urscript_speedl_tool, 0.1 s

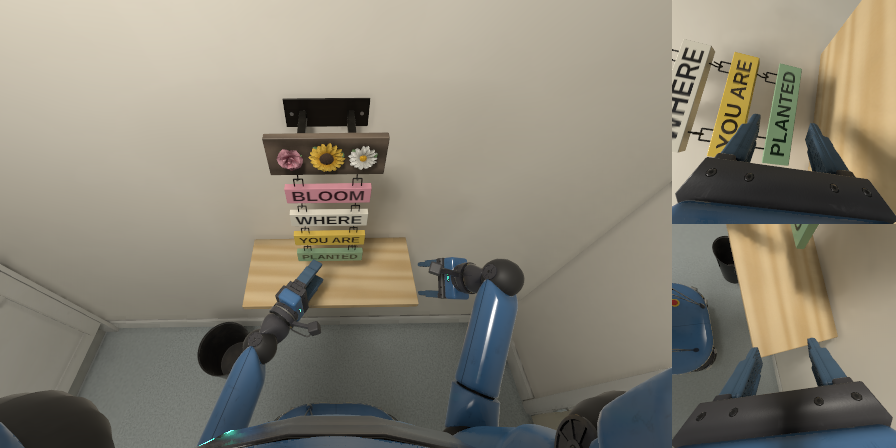R 238 704 353, -41 82 40, 4 -42 91, 64. L -53 695 364, 52 7 85, 0 100 -8, 64. Base. Head 0 53. Camera 1679, 0 79 61, 100 0 0

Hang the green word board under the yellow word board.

speedl(in_tool([0.000, 0.000, 0.000, 0.00, 0.00, 0.00]), a=5) # right
rq_move(81) # right
speedl(in_tool([-0.088, -0.001, -0.151, -0.34, -0.03, -0.21]), a=5) # left
rq_move(81) # left
set_base([0.000, 0.000, 0.00])
set_head([0.00, 0.00])
